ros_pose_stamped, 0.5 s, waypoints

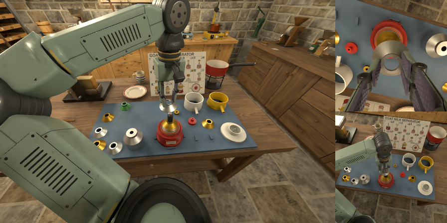R 572 -39 260, 0 1 -100, -27 96 1, 33. Base. Head -5 45. Camera 237 -7 528, 70 -6 -71, -9 -100 0
pose: {position: {x: 0.5715, y: -0.0392, z: 0.2605}, orientation: {x: 0.135, y: -0.991, z: -0.005, w: 0.000}}
gripper: {position: 0.0330}
base: {forward: 0.0000, left: 0.0000, turn_left: 0.000}
head: {pan: -0.086, tilt: 0.785}

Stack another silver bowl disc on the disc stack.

pose: {position: {x: 0.5666, y: -0.0477, z: 0.2548}, orientation: {x: 0.135, y: -0.991, z: -0.002, w: 0.002}}
gripper: {position: 0.0011}
